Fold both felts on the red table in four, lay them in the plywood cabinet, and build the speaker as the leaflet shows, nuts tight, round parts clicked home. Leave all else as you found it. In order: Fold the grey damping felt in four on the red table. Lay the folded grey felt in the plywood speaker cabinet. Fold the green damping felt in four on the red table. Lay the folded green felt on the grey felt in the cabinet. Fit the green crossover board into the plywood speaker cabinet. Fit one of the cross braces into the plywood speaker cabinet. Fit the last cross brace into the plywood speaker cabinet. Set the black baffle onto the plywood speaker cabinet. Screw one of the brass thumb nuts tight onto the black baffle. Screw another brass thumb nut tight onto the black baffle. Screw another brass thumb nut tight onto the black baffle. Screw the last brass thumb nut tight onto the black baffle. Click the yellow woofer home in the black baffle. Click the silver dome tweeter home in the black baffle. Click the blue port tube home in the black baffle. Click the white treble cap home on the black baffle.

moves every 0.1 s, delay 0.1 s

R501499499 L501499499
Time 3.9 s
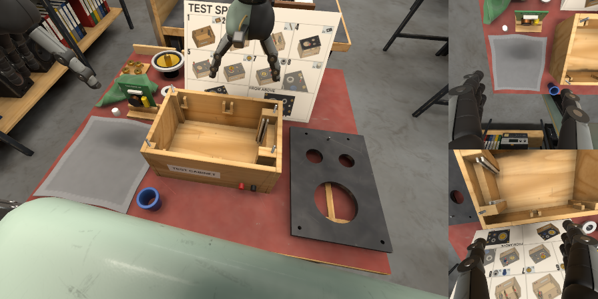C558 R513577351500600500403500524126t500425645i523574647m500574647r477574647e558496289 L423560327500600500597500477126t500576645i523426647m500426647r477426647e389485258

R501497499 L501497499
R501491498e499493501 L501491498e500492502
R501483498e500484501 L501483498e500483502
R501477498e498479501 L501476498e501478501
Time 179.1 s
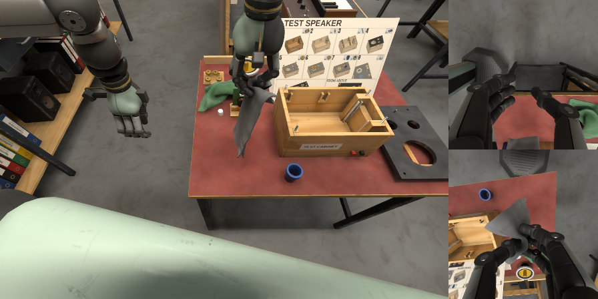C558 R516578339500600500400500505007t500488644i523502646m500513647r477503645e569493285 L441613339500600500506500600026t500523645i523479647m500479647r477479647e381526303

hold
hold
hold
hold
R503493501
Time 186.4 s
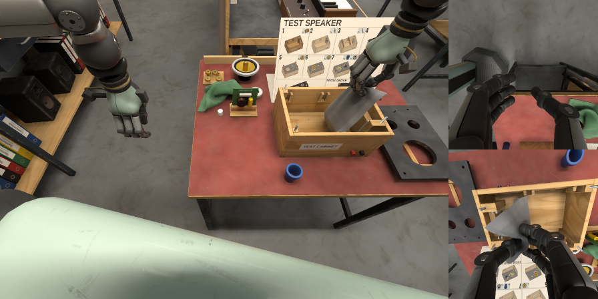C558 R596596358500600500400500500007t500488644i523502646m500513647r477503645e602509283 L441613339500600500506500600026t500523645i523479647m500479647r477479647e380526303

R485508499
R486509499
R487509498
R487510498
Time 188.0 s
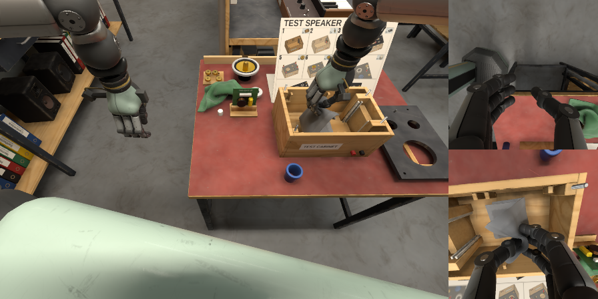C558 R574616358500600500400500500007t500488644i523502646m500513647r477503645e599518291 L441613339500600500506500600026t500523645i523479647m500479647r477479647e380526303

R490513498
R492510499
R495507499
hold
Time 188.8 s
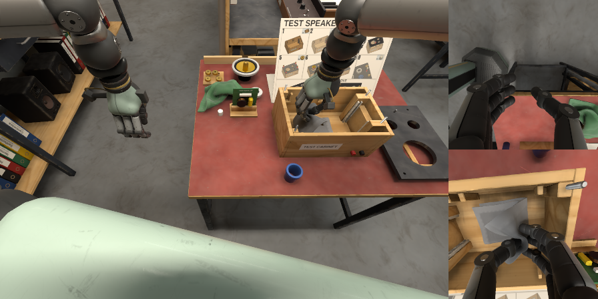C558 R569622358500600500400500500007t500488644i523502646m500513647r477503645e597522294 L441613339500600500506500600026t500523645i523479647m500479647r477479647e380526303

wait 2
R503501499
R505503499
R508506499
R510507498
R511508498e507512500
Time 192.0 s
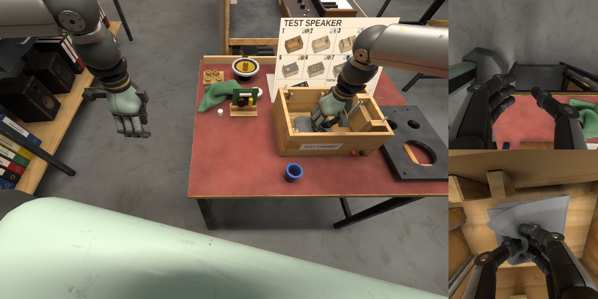C558 R588641359500600500400500500007t500488644i523502646m500513647r477503645e606536293 L441613339500600500506500600026t500523645i523479647m500479647r477479647e380526303

R501503500495500501500
R501504500494500500500
R500503500495500500500
R500502499497500500500
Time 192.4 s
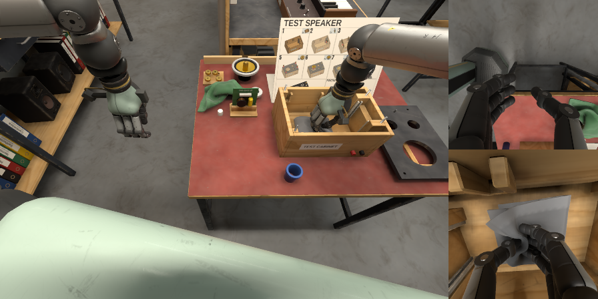C558 R588642359500600493400500500007t500488644i523502646m500513647r477503645e602538296 L441613339500600500506500600026t500523645i523479647m500479647r477479647e380526303

hold
hold
hold
R502500499i500494497r500495498
R504500499t500508496i500501499m500496498r500502500
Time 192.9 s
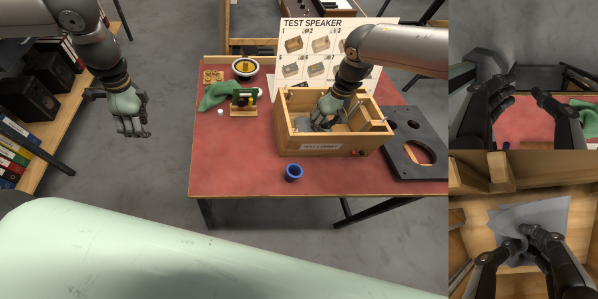C558 R588642359500600491400500500007t500488644i523502646m500513647r477503645e600539297 L441613339500600500506500600026t500523645i523479647m500479647r477479647e380526303

R505500499t500494499i500515500m500506499r500515501
R505499498t500483501i500523501m500513500r500523502
R505500498t500481501i500523501m500513500r500523501
R505500499m500511501r500519501
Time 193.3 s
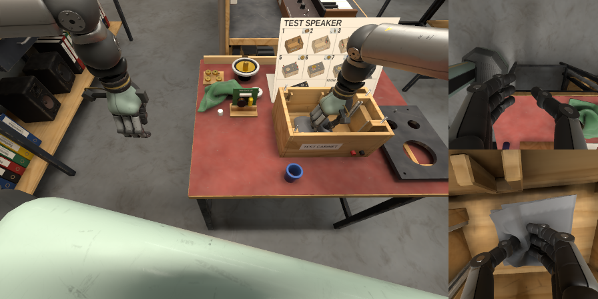C558 R590642359500600491400500500024t500480644i523518646m500521646r477518646e600539297 L441613339500600500506500600026t500523645i523479647m500479647r477479647e380526303

R504500499t500493500i500506500m500505500r500514499
R504499499t500498500
R504499499
R504500498r500502500
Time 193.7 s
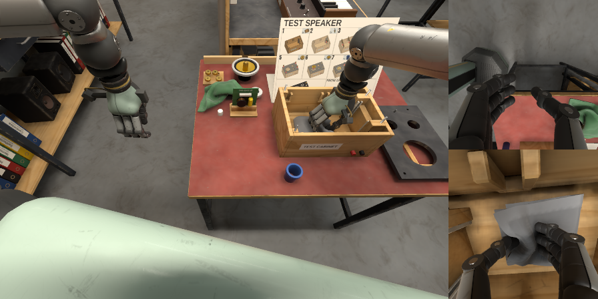C558 R592642359500600491400500500041t500470645i523528647m500529647r477533646e601539297 L441613339500600500506500600026t500523645i523479647m500479647r477479647e380526303

R503500498r500500501
Rm500499500r500497501
Rr500495501
Rr500494501
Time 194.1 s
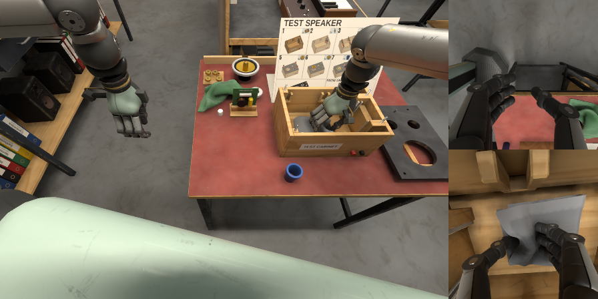C558 R592643359500600491400500500041t500470645i523528647m500529647r477534646e601539296 L441613339500600500506500600026t500523645i523479647m500479647r477479647e380526303

Rm500498500r500494500
Rr500495500
R501499499r500495500
R501497499
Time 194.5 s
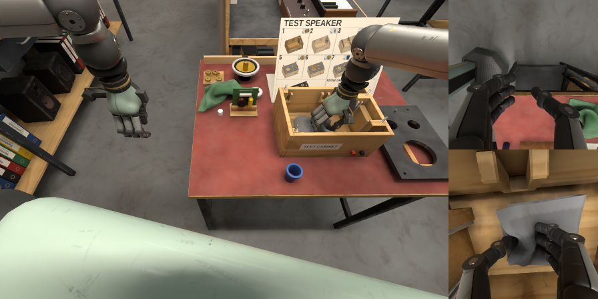C558 R592643359500600491400500500040t500470645i523528647m500528647r477529647e601539296 L441613339500600500506500600026t500523645i523479647m500479647r477479647e380526303

R501494499r500497499
R501490499
R500487499m500501500r500500499
R500485498r500502500
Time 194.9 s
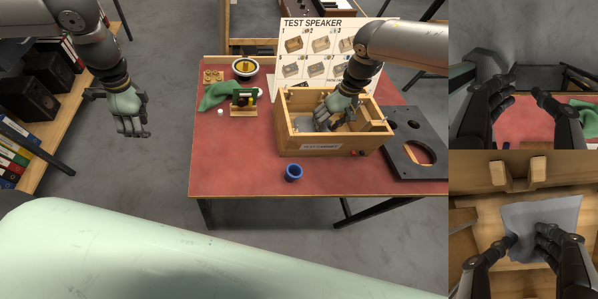C558 R593639359500600491400500500039t500470645i523528647m500527647r477525646e601538296 L441613339500600500506500600026t500523645i523479647m500479647r477479647e380526303

R500483498
R500481499
R500481500501500500500
R499480500502500500500
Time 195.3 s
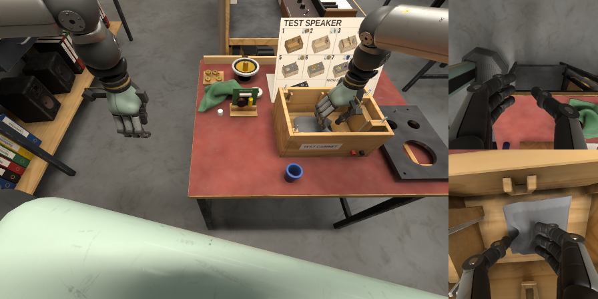C558 R592632359500600492400500500040t500470645i523528647m500528647r477527646e602534295 L441613339500600500506500600026t500523645i523479647m500479647r477479647e380526303

R498479500502500500500
R497477501502500500500
R496476501502500500500
R496475501502500500500
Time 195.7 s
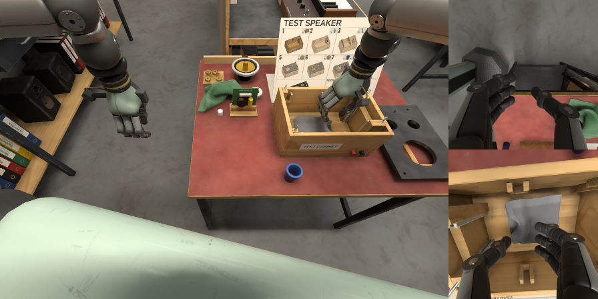C558 R591623360500600495400500500040t500470645i523528647m500528647r477527646e603529293 L441613339500600500506500600026t500523645i523479647m500479647r477479647e380526303

R495474502502500500500e495485497
R494472503502500500500
R494471503502500500500
R495476502502500500500
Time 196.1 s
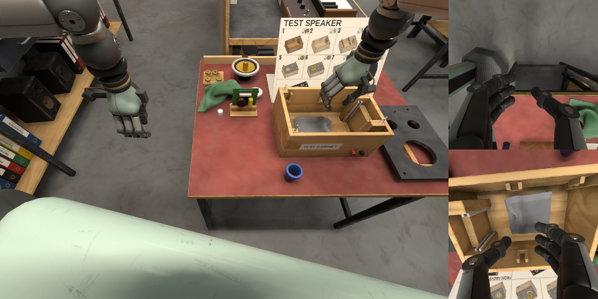C558 R589611362500600498400500500040t500470645i523528647m500528647r477527646e602522291 L441613339500600500506500600026t500523645i523479647m500479647r477479647e380526303

R496482501502500500500r500501500
R498490500
hold
hold
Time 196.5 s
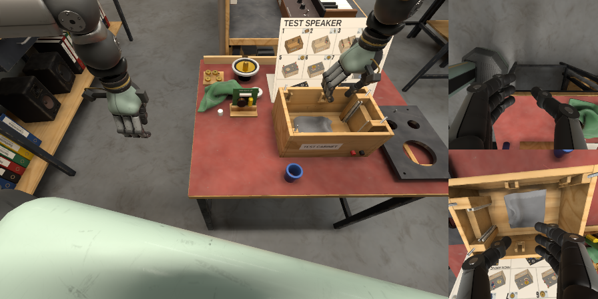C558 R588605363500600500400500500040t500470645i523528647m500528647r477528646e601518290 L441613339500600500506500600026t500523645i523479647m500479647r477479647e380526303

hold
hold
R500506497t500501500i500498500m500499500r500499500
R500514497499500500500t500505500i500495500m500495500r500496500
R500522496498500500500i500495500
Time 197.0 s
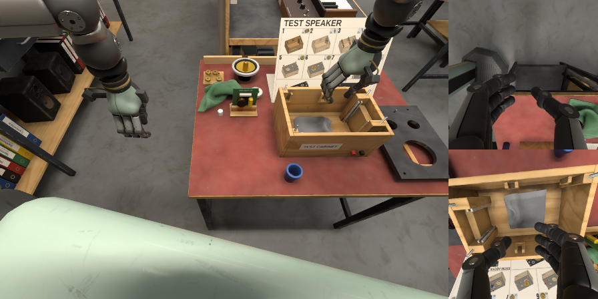C558 R588607363500600500400500500039t500471645i523527647m500528647r477527646e601519290 L441613339500600500506500600026t500523645i523479647m500479647r477479647e380526303

R499527496498500500500t500505500i500495500m500495500r500496500
R499528496498500501500t500504500i500496500m500496500r500496500
R499526495497500501500t500504499m500498500r500498500
R500523496498500500500t500501500i500499500
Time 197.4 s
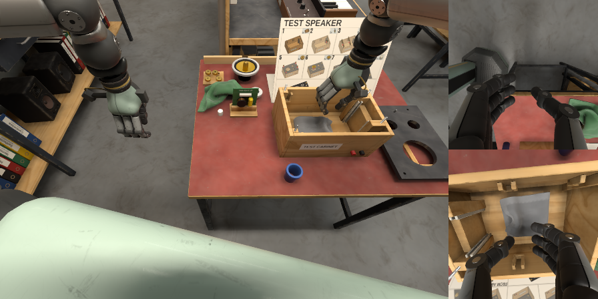C558 R587619361499600496400499500028t500476645i523521647m500522647r477522646e601525293 L441613339500600500506500600026t500523645i523479647m500479647r477479647e380526303

R499522497498500500500t500501500i500499500m500499500
R499521497498500500500t500507498i500496499m500496499r500497499
R500518497498500500500t500501500i500499500m500499500r500499500e491510508
R501516497i500501500
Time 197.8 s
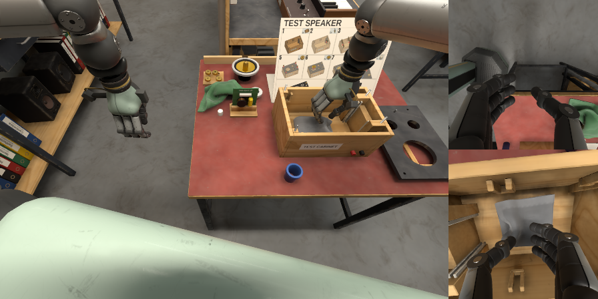C558 R587628360499600492400499500022t500480644i523519646m500520646r477521646e600531295 L441613339500600500506500600026t500523645i523479647m500479647r477479647e380526303

R500515498r500500501
R501514498500500500500
R501513498
R500511499
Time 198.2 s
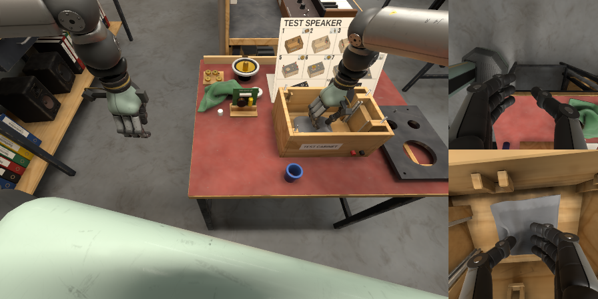C558 R587635360500600491400500500023t500479644i523520646m500520646r477521647e599534297 L441613339500600500506500600026t500523645i523479647m500479647r477479647e380526303

R500509498
R501506498
R501504499
hold
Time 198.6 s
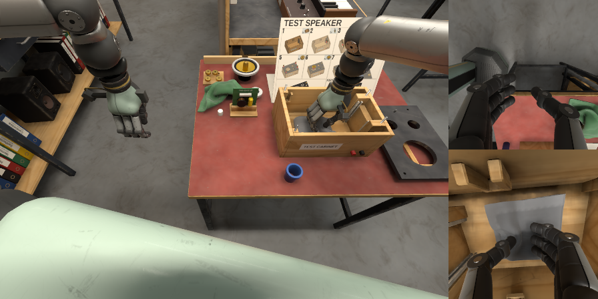C558 R587639360500600491400500500024t500479644i523521646m500520646r477521647e599537297 L441613339500600500506500600026t500523645i523479647m500479647r477479647e380526303

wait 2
R501501498t500496500i500504500m500504500r500503500
R502503498t500492500i500507500m500508500r500507500
R503503498t500489500i500510500m500510500r500510500
R503503499t500488500i500511500m500511500r500511500
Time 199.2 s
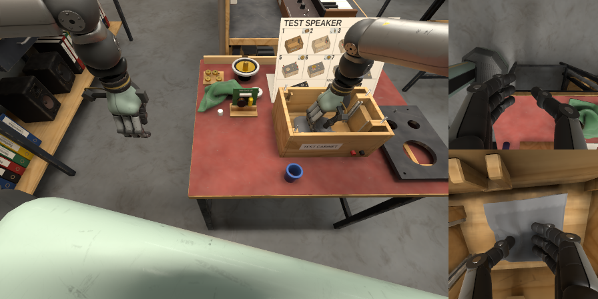C558 R587640360500600491400500500030t500476645i523524647m500523646r477523647e599538298 L441613339500600500506500600026t500523645i523479647m500479647r477479647e380526303

R503503499t500490500i500510500m500510500r500510500
R503502499t500493500i500506500
R504502499
R504502498
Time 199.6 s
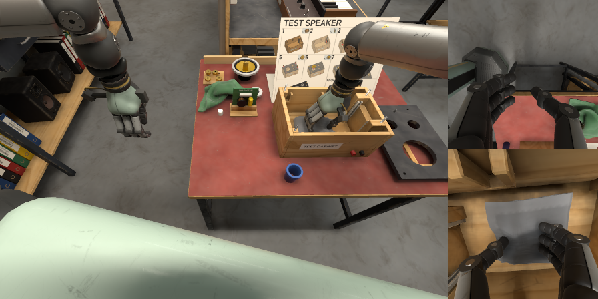C558 R588642360500600491400500500053t500464645i523535647m500535646r477535647e599539298 L441613339500600500506500600026t500523645i523479647m500479647r477479647e380526303

R504502498
R504501499
R504501499
R504501499
